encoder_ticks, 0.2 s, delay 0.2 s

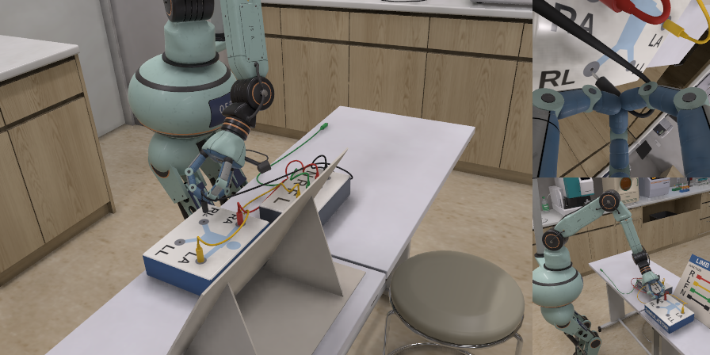R joints 36 48 108 -103 38 158, 337 -466 844, -7 -75 -66, -7 -66 75, 2, tips 0 -9 130, 9 2 133, -8 2 133. Torso joints 290. Base. Camera 967 -1180 1417, -48 73 -49, 85 52 -6
2454,2596,3279,874,2480,3846,2,0,-9,130,9,2,133,-8,2,133,290,0,0,2048

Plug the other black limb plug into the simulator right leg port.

2456,2602,3278,860,2485,3860,0,0,-6,128,-3,-1,125,4,-2,125,290,0,0,2048
